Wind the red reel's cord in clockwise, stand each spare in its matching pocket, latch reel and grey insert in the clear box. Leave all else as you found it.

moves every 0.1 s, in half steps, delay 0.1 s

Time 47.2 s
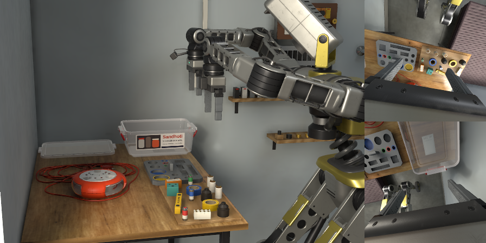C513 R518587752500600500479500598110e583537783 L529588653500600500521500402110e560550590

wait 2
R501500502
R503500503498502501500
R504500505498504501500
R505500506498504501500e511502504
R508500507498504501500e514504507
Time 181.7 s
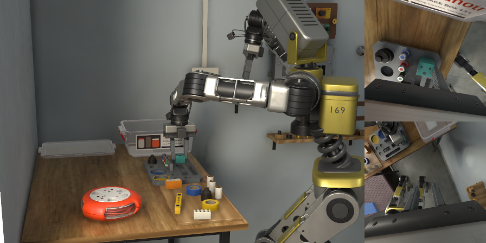C513 R564570734483599500503501600030e604540795 L503642710501600500598500521035e517564643

L500506500
hold
hold
L500502500500500500507
hold
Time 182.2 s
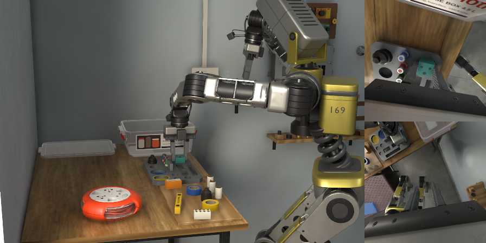C513 R564570734483599500503501600030e604540795 L503643710500600500598500521035e517565644

hold
hold
L500492500
L499468498
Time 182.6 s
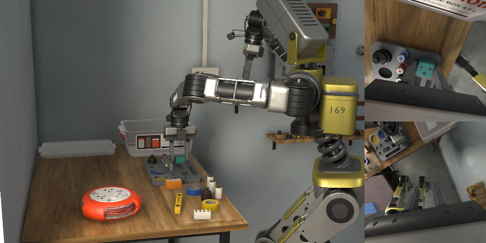C513 R564570734483599500503501600030e604540795 L503643710501600500598500521042e517565644

L501444488500502500500
L511442451500506500500
L520456409500512500500
L524476384500514500500
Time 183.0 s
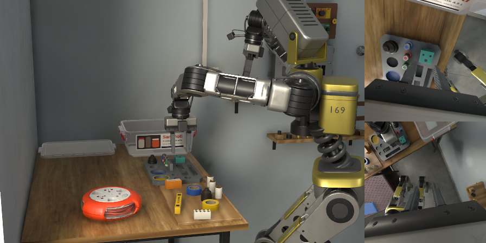C513 R564570734483599500503501600030e604540795 L504633703500600500598500518042e516559638

L528492373500516500500
L529500370499518498500
L529502370499518498500e521486376
L530502372499516498500
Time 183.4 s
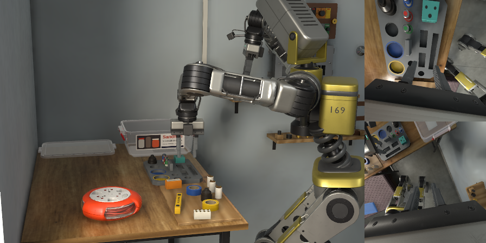C513 R564570734483599500503501600030e604540795 L509631680500600500600500507042e515553612

L530502372500516500500
L529502370498518501500
L528502369497518499500
L529502370499516498500
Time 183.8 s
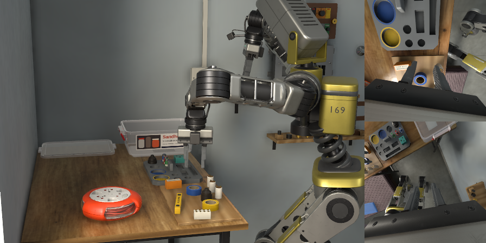C513 R564570734483599500503501600030e604540795 L516631650500600500600500493042e524553585

L529504375499516498500
L526504389497516499500
L521508407497512499500
L513514432498508501500
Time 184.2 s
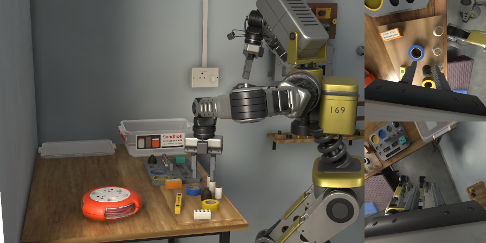C513 R564570734483599500503501600030e604540795 L522632626500600501598500482042e545561561

L509520456498506501500
L505514478
hold
hold
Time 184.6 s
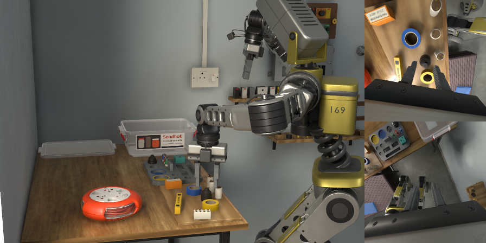C513 R564570734483599500503501600030e604540795 L524634618500600500598500479042e556566554

hold
hold
L498518501
L499534503
L501538502
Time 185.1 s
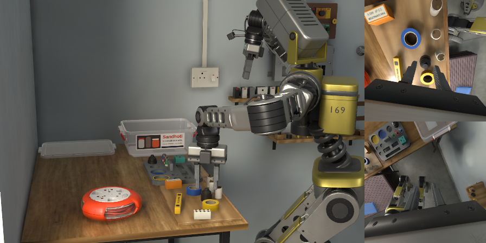C513 R564570734483599500503501600030e604540795 L524637618500600500598500479042e555566554

L500530500
L500520500
hold
hold
